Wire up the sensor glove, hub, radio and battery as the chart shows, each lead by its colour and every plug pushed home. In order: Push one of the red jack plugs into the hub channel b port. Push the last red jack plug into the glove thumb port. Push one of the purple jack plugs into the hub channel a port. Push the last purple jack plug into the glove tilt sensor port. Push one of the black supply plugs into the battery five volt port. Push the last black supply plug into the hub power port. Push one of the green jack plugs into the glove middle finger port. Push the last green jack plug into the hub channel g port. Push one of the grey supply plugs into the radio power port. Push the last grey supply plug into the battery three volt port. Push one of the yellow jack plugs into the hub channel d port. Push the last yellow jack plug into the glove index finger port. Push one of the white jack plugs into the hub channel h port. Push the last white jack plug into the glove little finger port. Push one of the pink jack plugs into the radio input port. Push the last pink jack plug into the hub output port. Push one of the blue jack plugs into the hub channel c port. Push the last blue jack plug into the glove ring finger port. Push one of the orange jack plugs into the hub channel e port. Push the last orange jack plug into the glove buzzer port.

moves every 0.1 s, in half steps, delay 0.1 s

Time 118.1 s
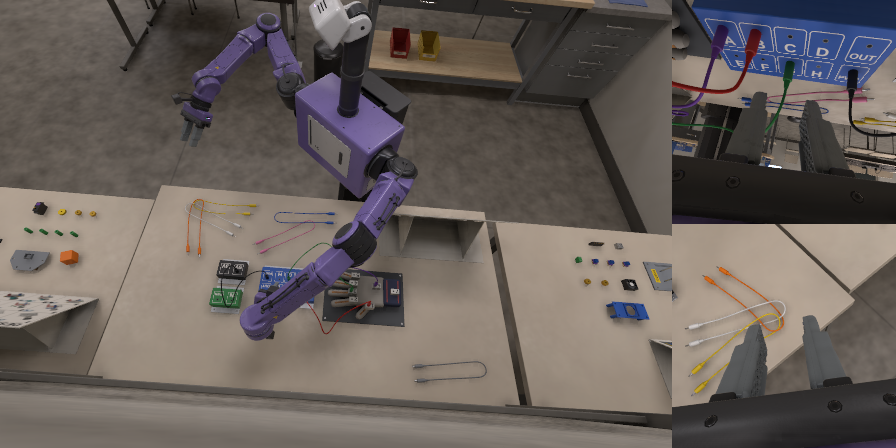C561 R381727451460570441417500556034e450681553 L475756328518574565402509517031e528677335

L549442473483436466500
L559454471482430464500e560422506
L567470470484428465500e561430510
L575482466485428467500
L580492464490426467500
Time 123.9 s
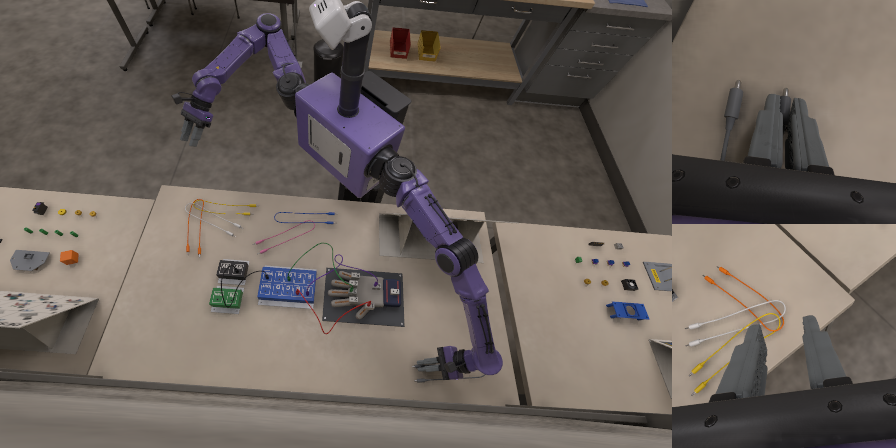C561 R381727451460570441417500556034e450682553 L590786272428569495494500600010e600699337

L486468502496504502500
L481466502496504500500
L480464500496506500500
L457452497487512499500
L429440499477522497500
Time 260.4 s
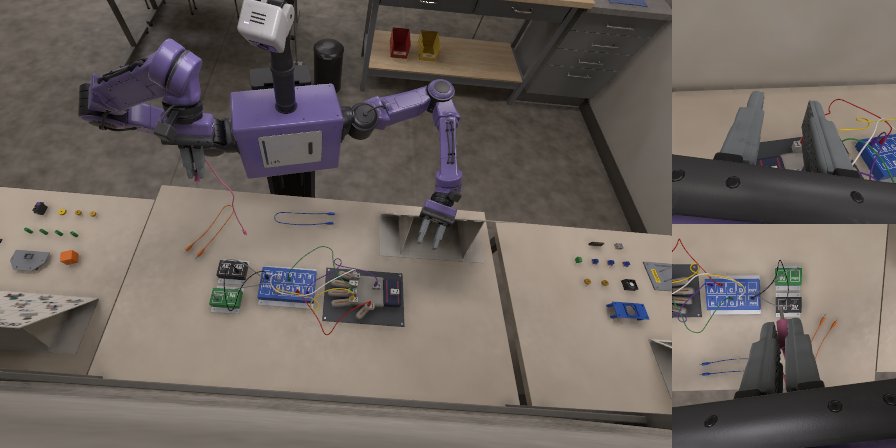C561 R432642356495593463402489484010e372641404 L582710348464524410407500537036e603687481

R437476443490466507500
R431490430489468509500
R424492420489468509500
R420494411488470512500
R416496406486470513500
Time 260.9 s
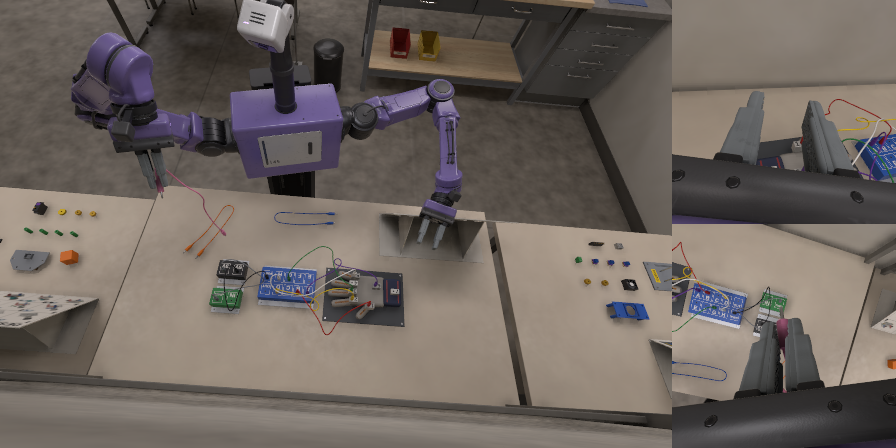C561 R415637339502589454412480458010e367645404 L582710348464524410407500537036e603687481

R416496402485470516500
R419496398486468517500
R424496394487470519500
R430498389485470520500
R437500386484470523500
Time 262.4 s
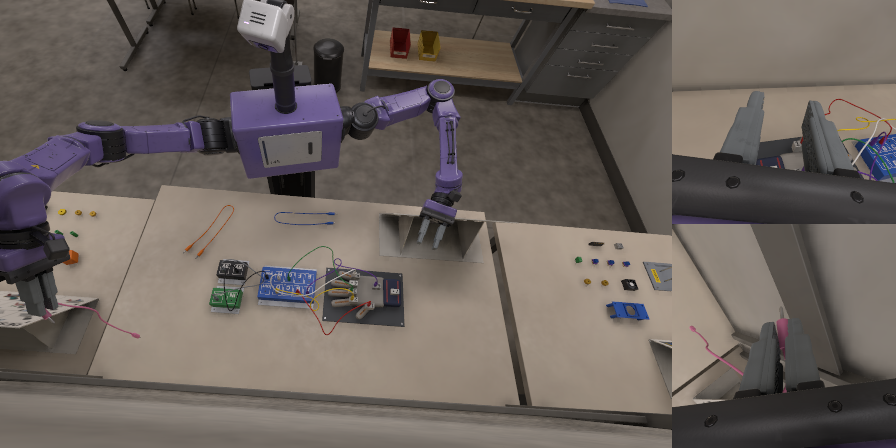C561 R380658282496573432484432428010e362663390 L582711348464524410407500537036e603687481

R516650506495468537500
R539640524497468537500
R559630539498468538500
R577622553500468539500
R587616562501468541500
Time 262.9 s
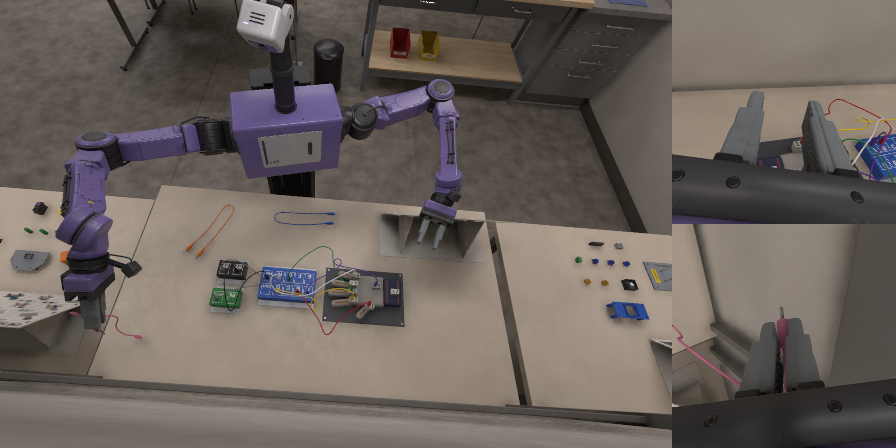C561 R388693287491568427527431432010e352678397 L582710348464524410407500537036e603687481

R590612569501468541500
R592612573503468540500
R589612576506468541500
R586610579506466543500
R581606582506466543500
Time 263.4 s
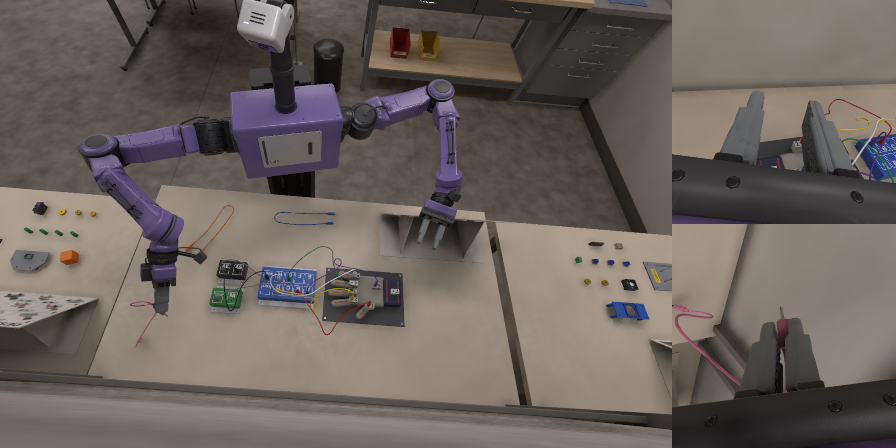C561 R409719304488566426564448443010e350682397 L582710348464524410407500537036e603687481

R576604582509466544500e519494465
R571602573510466542500
R566600564512468541500
R555598548511472534500
R542596536512478532500
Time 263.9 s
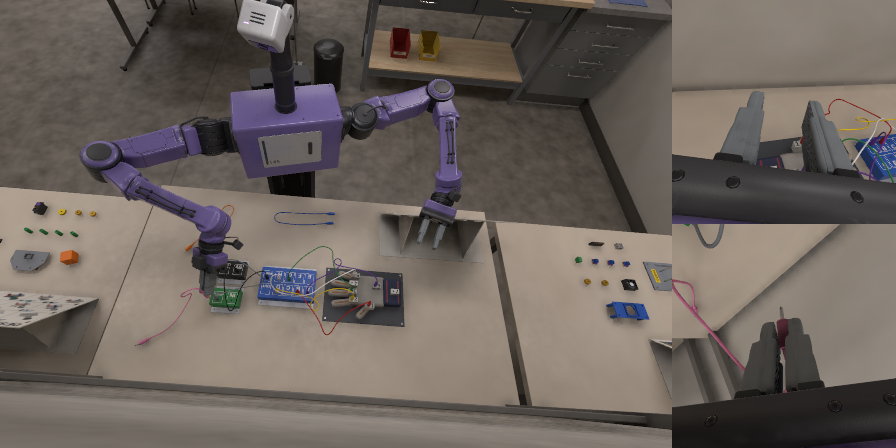C561 R425743320484567427589477460010e358679386 L582710348464524410407500537036e603687481

R525596522513484525500
R513594514514488522500
R503588507515490518500
R498578505514492516500e537520466
R497562503509496511500e522522475
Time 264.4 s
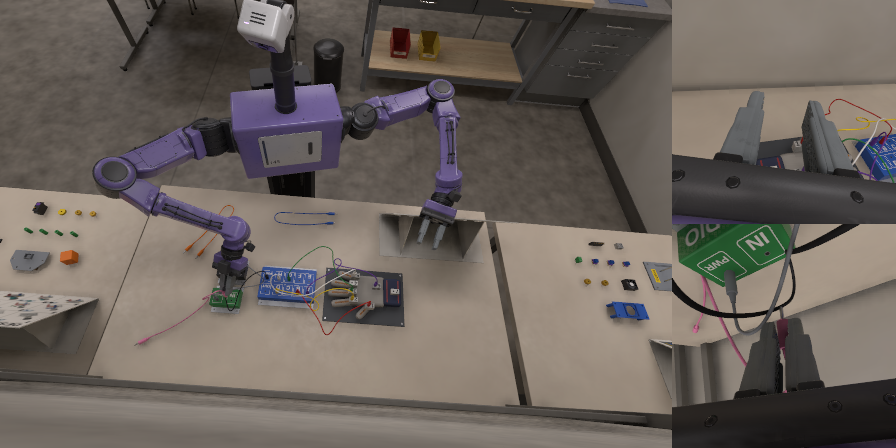C561 R428762323480570432595496468010e370679374 L582711348464524410407500537036e603687481

R498548501
R500528500
R500516500
hold
R500502500
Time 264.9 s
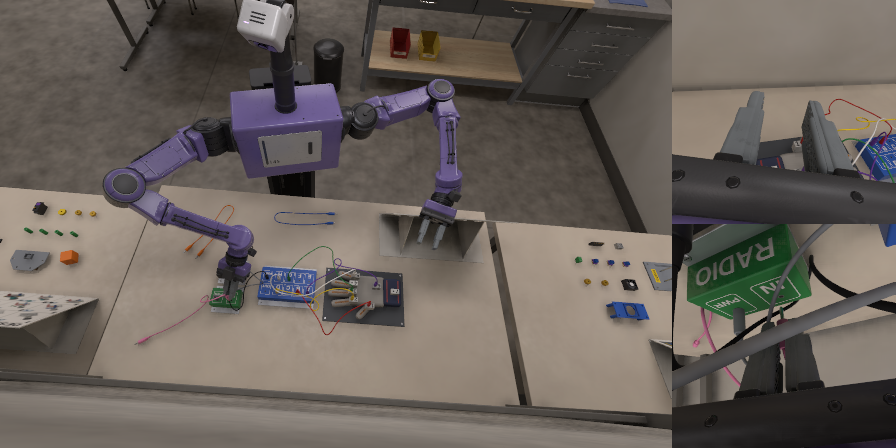C561 R428771323478572434595501469010e373682371 L582711348464524410407500537036e603686481

hold
hold
R502504499
R502510499
R502512499
R500512500
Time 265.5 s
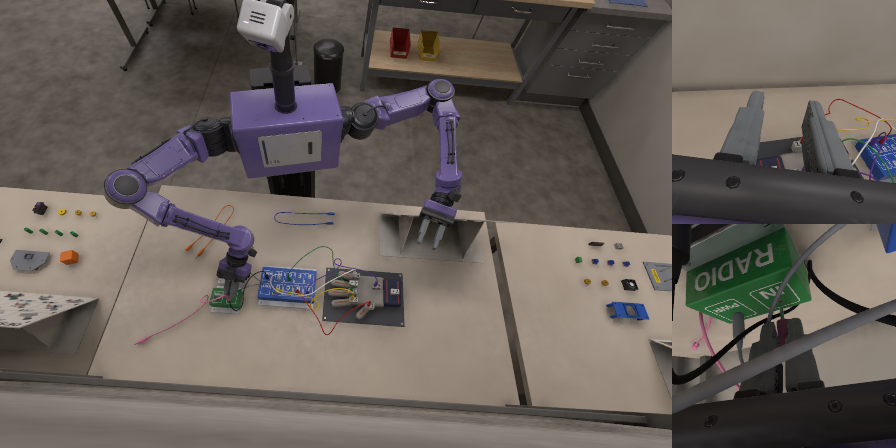C561 R429772323478572434595501469010e374683370 L582710348464524410407500537036e603686481

R500510500
R500510500
R500508500
hold
hold
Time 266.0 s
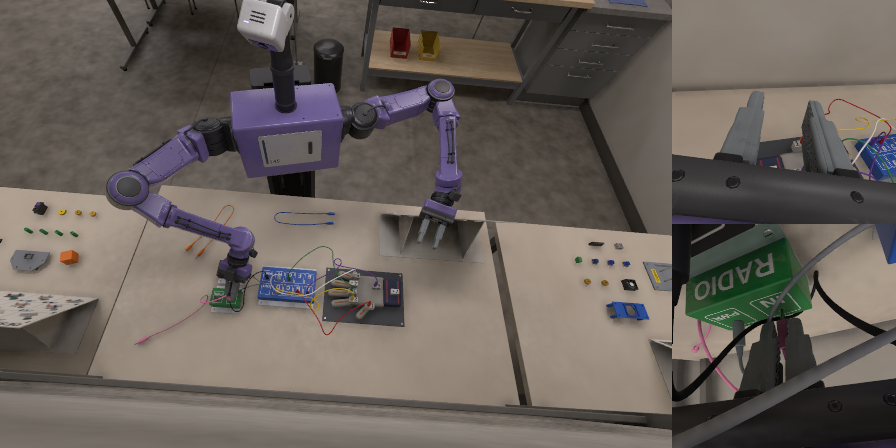C561 R429773323478572434595501469010e374684369 L582710348464524410407500537036e603686481

hold
hold
R500512500
R500520500
R500526500
R500526500
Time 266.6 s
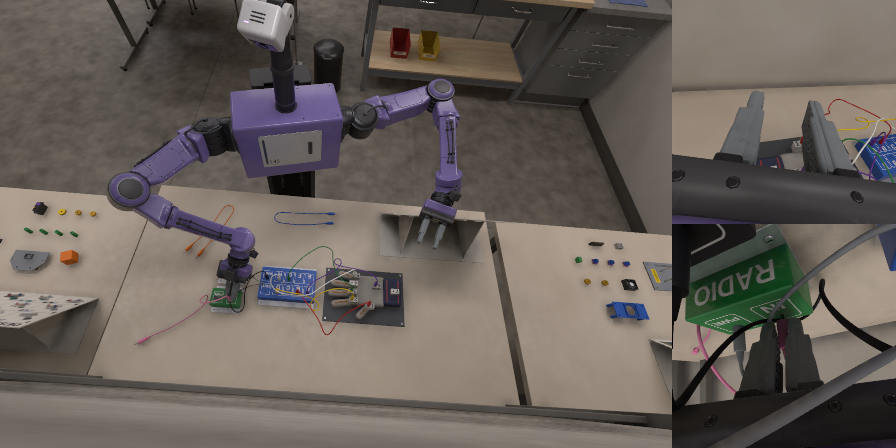C561 R429775323477571433595501469010e376684369 L582710348464524410407500537036e603686481

hold
hold
hold
hold
R498506501
R498498501
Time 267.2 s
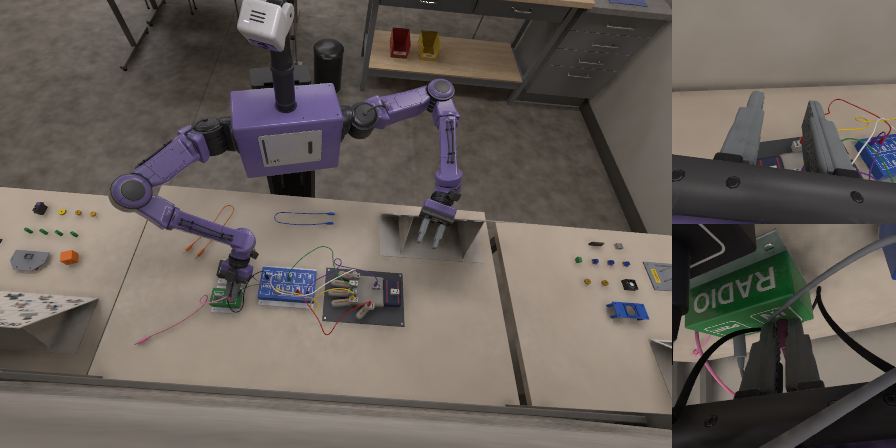C561 R429776323478571433595501469010e376685368 L582710348464524410407500537036e603686481

hold
hold
hold
R500498500500500500500
R500500500500500500510
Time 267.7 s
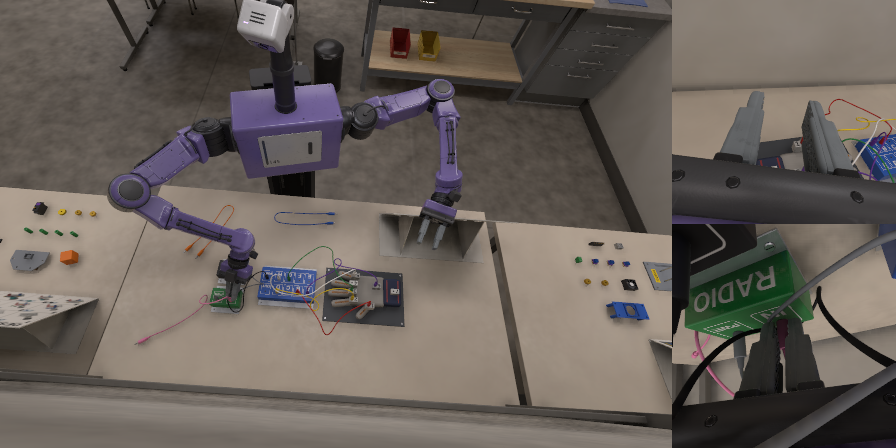C561 R429776323478572434595500469010e375685369 L582710348464524410407500537036e603686481

R500500500500500500509
hold
hold
R501500502
R501494506
R504484514
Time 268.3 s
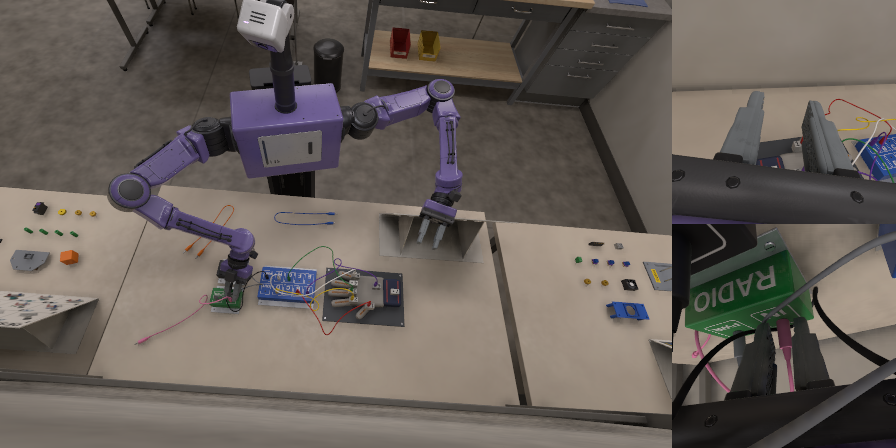C561 R429776324478572434595500469019e375684369 L582710348464524410407500537036e603686481

R507468525
R513450538
R513432544498504496500e488468517
R512416547497510493503e486466522
R506400537495524485500e478466530
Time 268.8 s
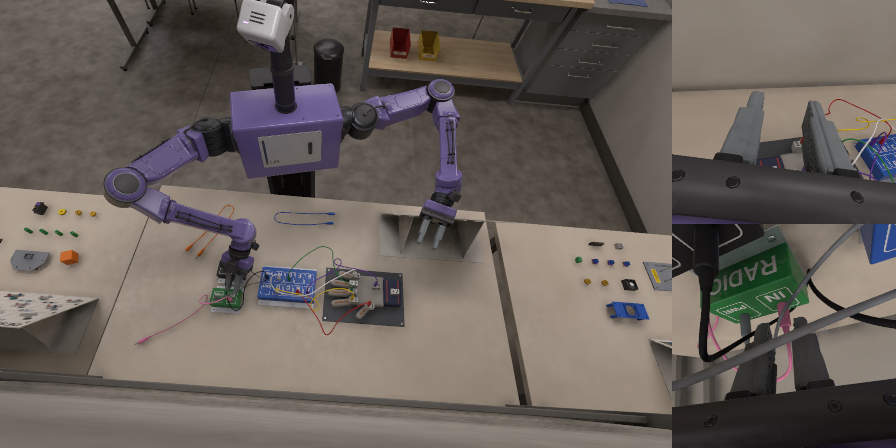C561 R431764332478572434594498467022e373678372 L582710348464524410407500537036e603687481

R500386524492536477504e472466535
R492372510487550466500e466468542
R485362500482560460505e467470543
R481354493478568455500e468472541
R477352488477570453503
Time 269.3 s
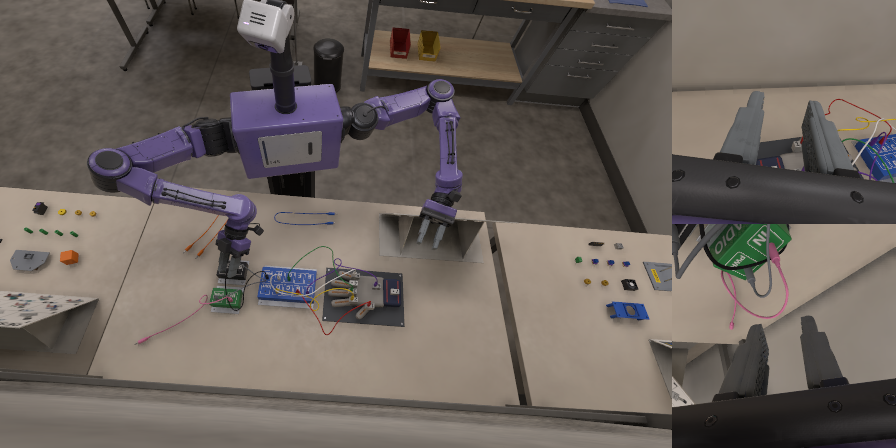C561 R430738335473571435576474440031e365671381 L582710348464524410407500537036e603687481

R469360481475572454500
R457378473472572453500
R435408459470574454500
R414438445470572454500
R392466430469572455500
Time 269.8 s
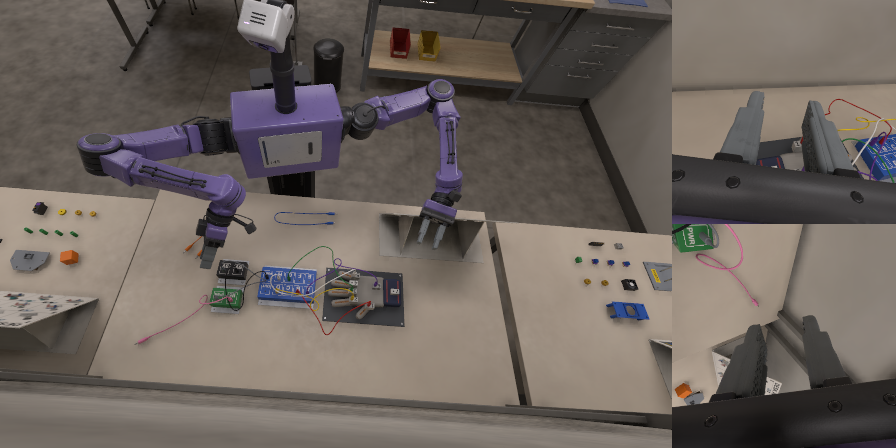C561 R420710329464570439518441422034e359670389 L582711348464524410407500537036e603687481

R379486421467570456500
R373500419465570457500
R376510420464570459500
R386528427462570460500
R395548433460570461500
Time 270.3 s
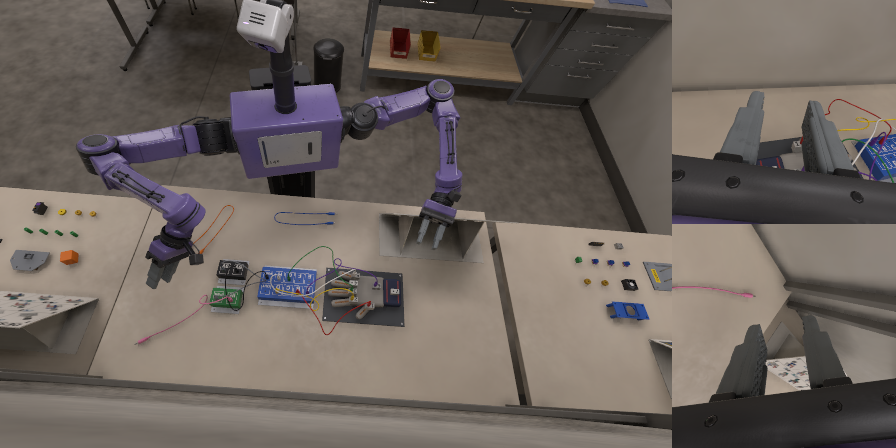C561 R391709310454569444450428452034e352680395 L582710348464524410407500537036e603687481

R408576443458568460500
R421598452456568461500
R434620460454568462500
R441630463453566464500
R445638466453566464500e512532473
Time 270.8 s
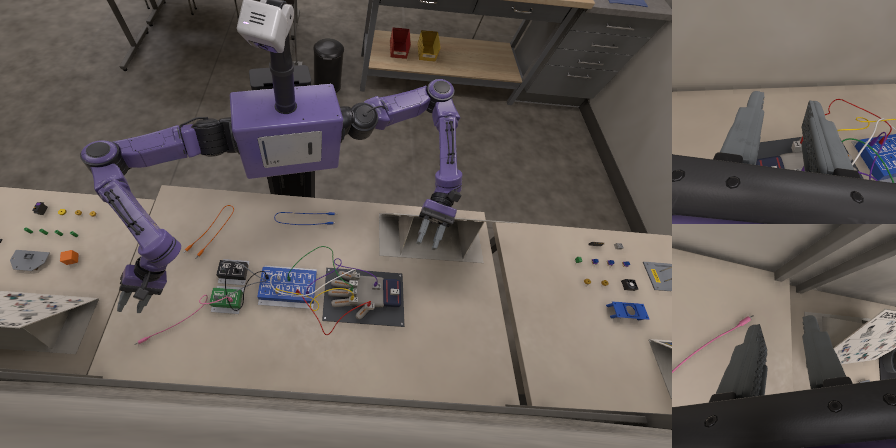C561 R374728299447566448420440506034e352687393 L582710348464524410407500537036e603687481

R446640467451564465500e515538469
R448640468449564464500
R451638469449562466500
R460628474451558469500
R468614482457550473500
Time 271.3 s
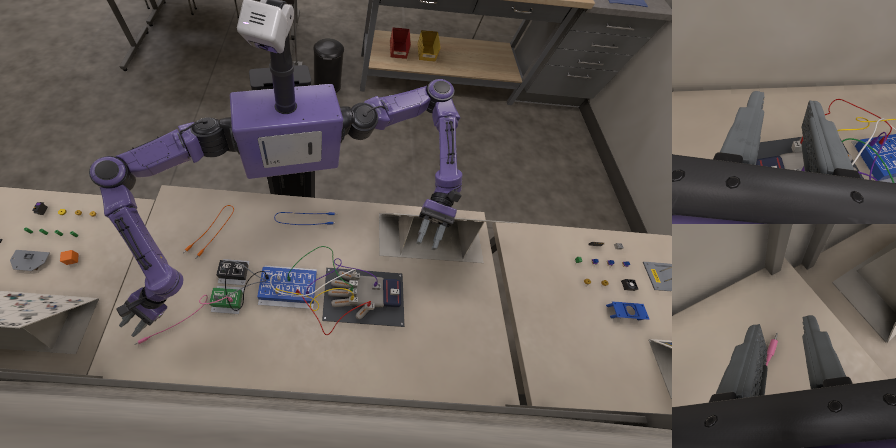C561 R362760292439563452427477564034e357695384 L582710348464524410407500537036e603687481

R480586489467536480500
R489558494478524486500
R497528497
R499510498496504495500
R500502500
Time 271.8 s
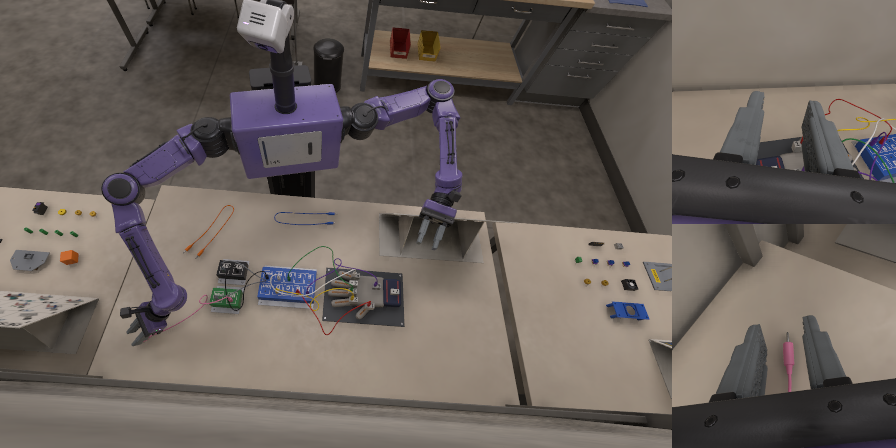C561 R358775290435561455442500582034e361700380 L582710348464524410407500537036e603687481

R500500500500500500500
hold
R500500500
R500504500500502500490
R503526501500508500500
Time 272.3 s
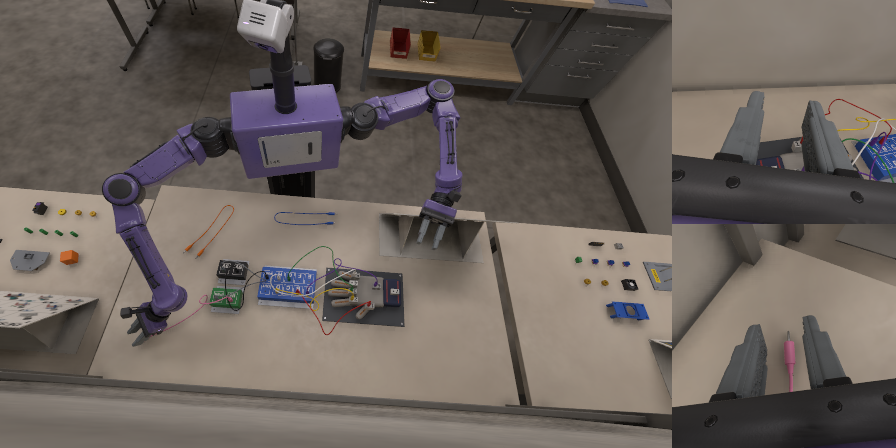C561 R358775289436562455442500582034e361700380 L582710348464524410407500537036e603687481

R504552500500512500500
R506562499500512500500
R504554498
R501534502
R499514503
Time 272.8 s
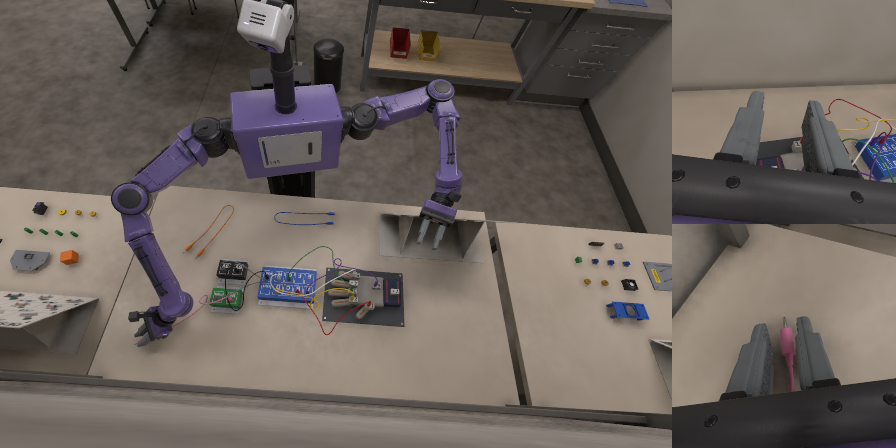C561 R358786289432561459448500586024e367705375 L582711348464524410407500537036e603687481

hold
hold
hold
R500502500500500500476
hold
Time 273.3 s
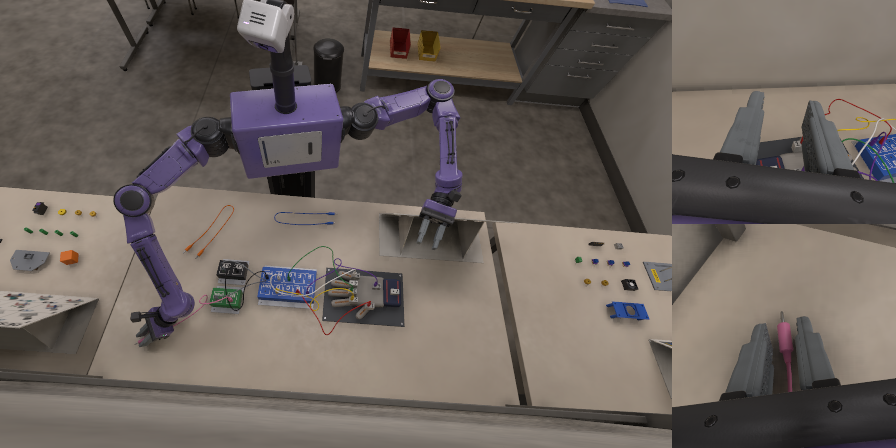C561 R359786289432561459448500586010e367705375 L582710348464524410407500537036e603687481

hold
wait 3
R500492500
R500480500502498499500
R505454502506498499500
R516430506511498500500
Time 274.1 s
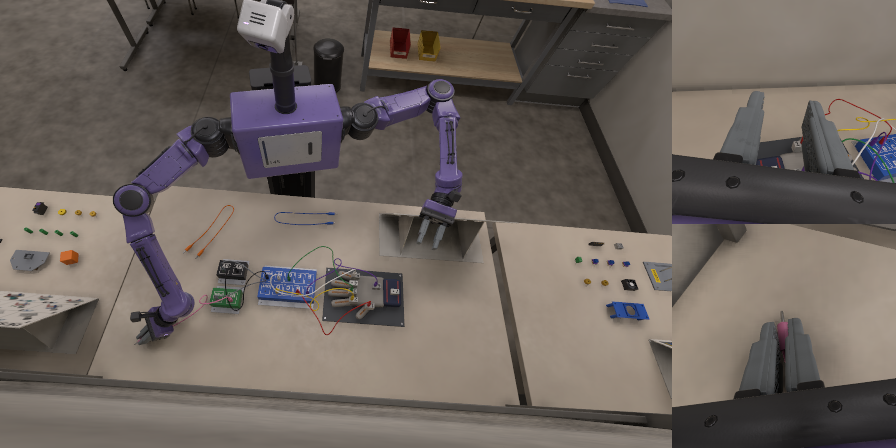C561 R359784289433562459448500585010e366703376 L582711348464524410407500537036e603687481

R531406515522496501500
R547390521535492500500
R558382526547490496500
R569378530553488496500
R577380533557484494500e521440484
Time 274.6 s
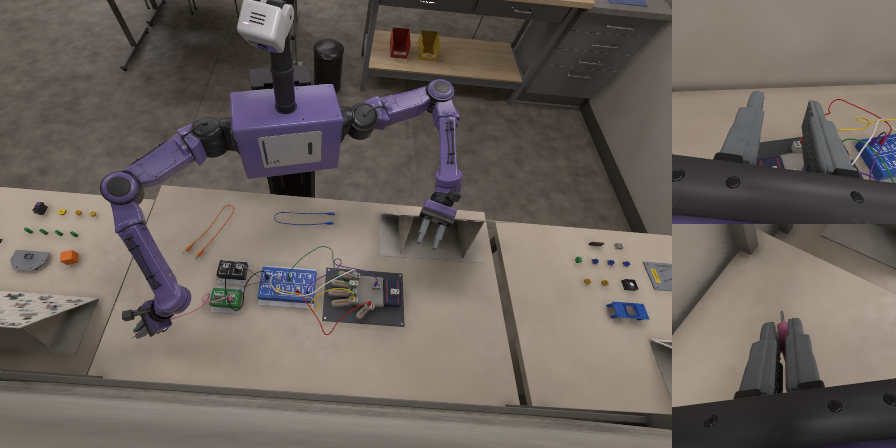C561 R368762294436571471443481580010e364691377 L582710348464524410407500537036e603687481

R582384535558482492500e530440480
R591398540557482490500e539442476
R600416542556482488500
R616442548554480484500
R629464552554480482500
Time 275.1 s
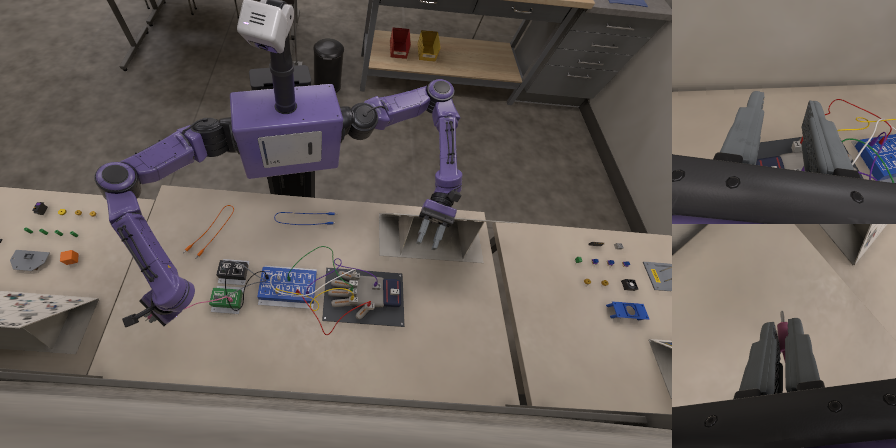C561 R391737304445583498429454553010e373678372 L582710348464524410407500537036e603687481

R639484556552480479500
R645496558551478477500
R649500558549478473500
R649502558549478471500
R646504557548478470500
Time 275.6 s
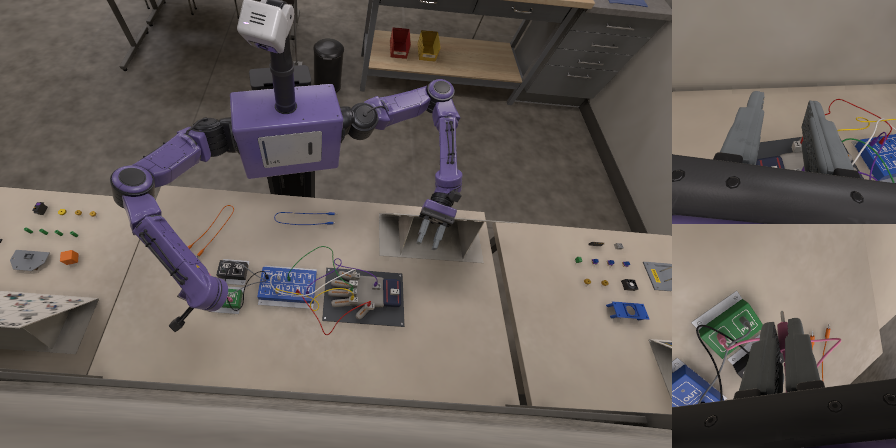C561 R423735316458588524414454520010e389674364 L582710348464524410407500537036e603687481

R642510557546478466500
R628526550543478463500
R610548545540478462500
R584576535538480463500
R561598527536480462500
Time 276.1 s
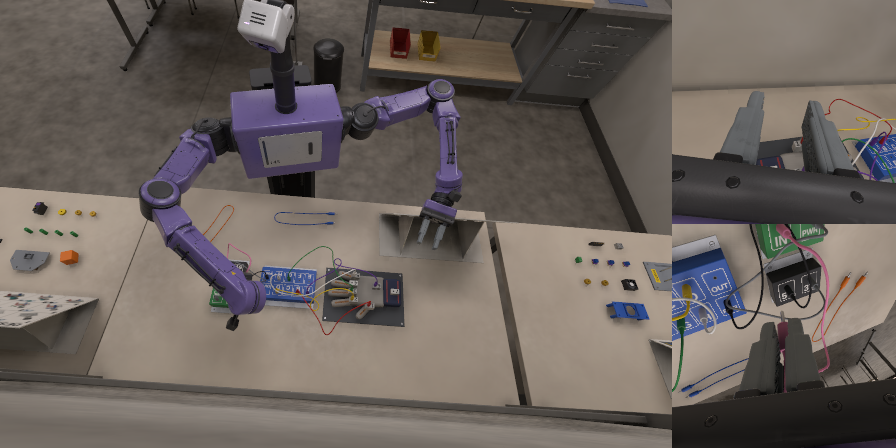C561 R450743327475584547403476491010e404682358 L582710348464524410407500537036e603687481

R539614518530484464500
R525616511524488470500
R514604507515492480500
R509584505508494488500
R503558503
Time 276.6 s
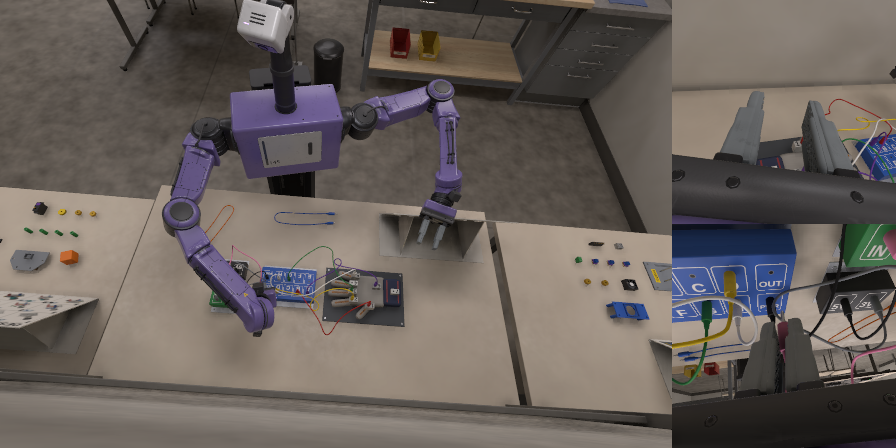C561 R456767330486579560402499479010e410699357 L582711348464524410407500537036e603687481

R501536502501500497500
hold
hold
hold
R500500500
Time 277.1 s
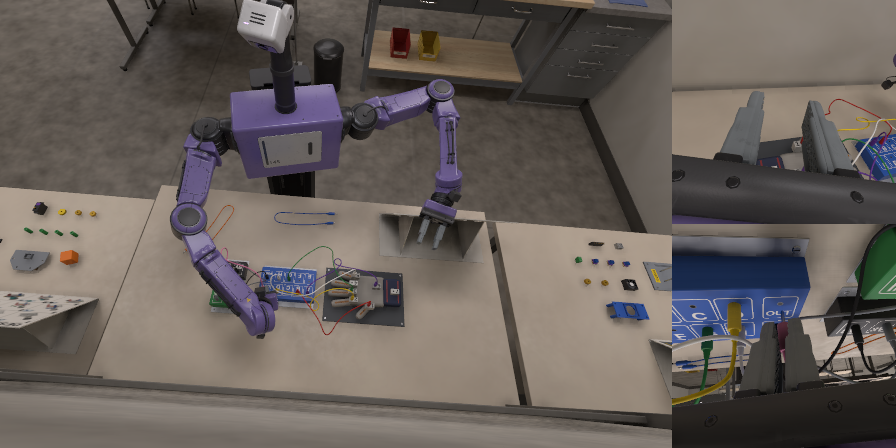C561 R457771330487578561402500479010e411701357 L582710348464524410407500537036e603687481

hold
hold
hold
hold
hold
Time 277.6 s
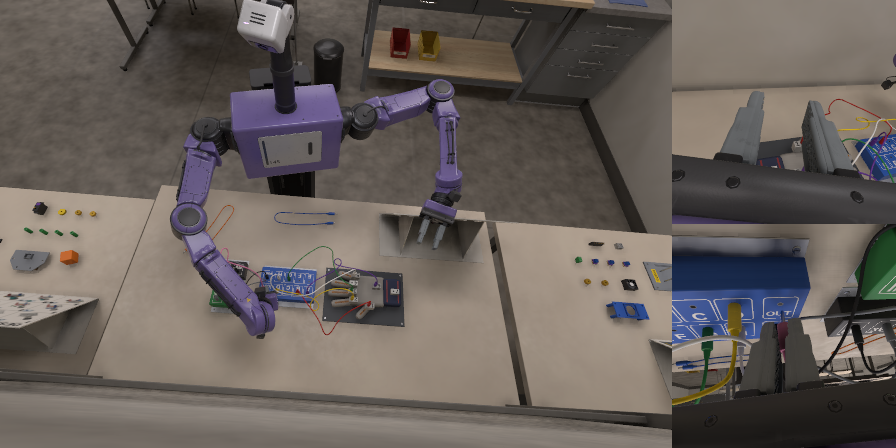C561 R457771330487578561402500479010e411702357 L582710348464524410407500537036e603687481

hold
hold
R500500500
R500504500
R503508501
R503510501
